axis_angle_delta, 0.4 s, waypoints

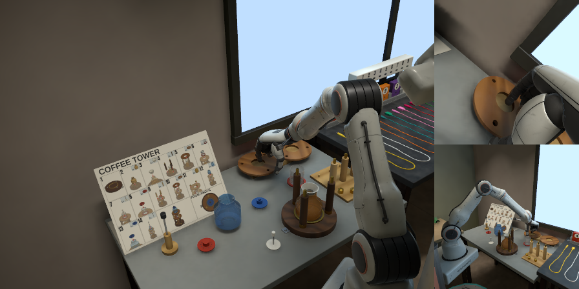R 646 -388 56, 13 -3 -99, 98 -17 14, 48, tips 22 19 177, 21 113 178, 9 62 106, -14 57 94, -30 55 85. Base. Camera -84 663 935, 59 -62 -52, -75 -66 -7

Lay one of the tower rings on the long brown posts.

position: -0.1 0.1 -2.1; rotation: 0.18 -0.68 -0.71 0.1; gripper: 4.8; thumb: 0.0 0.0 0.0; index: 0.0 0.0 0.0; middle: 0.0 0.0 0.0; ring: 0.0 0.1 -0.1; little: 0.0 0.0 0.0
